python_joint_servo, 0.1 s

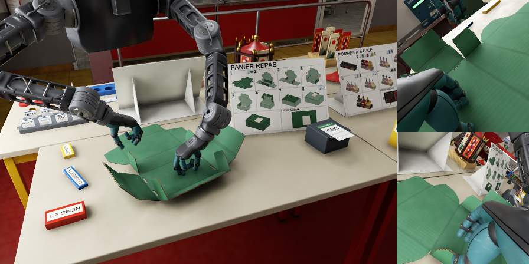R joints 49 68 -75 115 98 -48 -54, 397 -192 913, 0 3 -100, 5 100 3, 30, tips 15 24 125, 24 69 125, 6 69 125, -10 40 66. L joints 73 0 -117 41 -38 52 88, 550 -52 817, 1 2 -100, 32 95 2, 31, tips 15 -24 124, 24 -70 125, 7 -70 125, -10 -40 66. Torso joints 422. Base. Camera 1238 -548 1474, -67 53 -51, 63 77 -3
right.servo_j([0.863, 1.182, -1.314, 2.012, 1.709, -0.839, -0.943])
right.gripper.move(0.030)
right.move_thumb(0.015, 0.024, 0.125)
right.move_index(0.024, 0.069, 0.125)
right.move_middle(0.006, 0.069, 0.125)
right.move_ring(-0.010, 0.040, 0.066)
left.servo_j([1.275, 0.001, -2.046, 0.707, -0.656, 0.911, 1.542])
left.gripper.move(0.031)
left.move_thumb(0.015, -0.024, 0.124)
left.move_index(0.024, -0.070, 0.125)
left.move_middle(0.007, -0.070, 0.125)
left.move_ring(-0.010, -0.040, 0.066)
torso.move(0.422)
base.move(0.000, 0.000, 0.000)

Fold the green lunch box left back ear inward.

right.servo_j([0.815, 1.162, -1.332, 1.978, 1.681, -0.783, -0.959])
right.gripper.move(0.019)
right.move_thumb(0.015, 0.030, 0.125)
right.move_index(0.024, 0.064, 0.125)
right.move_middle(0.006, 0.064, 0.125)
right.move_ring(-0.010, 0.041, 0.066)
left.servo_j([1.258, -0.008, -2.070, 0.698, -0.674, 0.893, 1.554])
left.gripper.move(0.036)
left.move_index(0.023, -0.080, 0.127)
left.move_middle(0.006, -0.069, 0.126)
torso.move(0.420)
